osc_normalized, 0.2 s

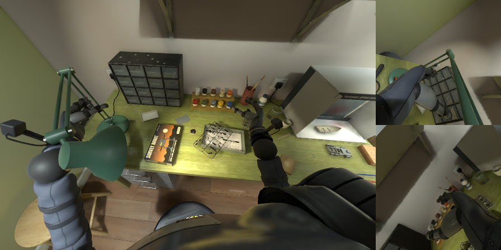R 466 -363 248, 94 33 0, 33 -94 -4, 83, tips 15 -3 124, 24 93 125, 6 97 125, -10 40 66, -21 39 59. L 527 204 335, 73 -68 0, -67 -72 17, 96, tips 15 12 123, 21 -106 124, 4 -106 125, -13 -107 122, -28 -104 102. Camera 123 -20 628, 60 -17 -78, -27 -96 0

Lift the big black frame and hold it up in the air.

[0.023, 0.062, -0.006, -0.128, 0.042, 0.102, -0.61, 0.000, 0.015, 0.001, 0.000, -0.013, 0.001, 0.003, 0.008, 0.000, 0.000, 0.000, 0.000, 0.000, 0.000, 0.000, -0.003, 0.096, -0.020, 0.000, 0.000, 0.000, -1.00, 0.000, 0.000, 0.000, 0.000, 0.000, 0.000, 0.000, 0.000, 0.000, 0.000, 0.000, 0.000, 0.000, 0.000, 0.000]
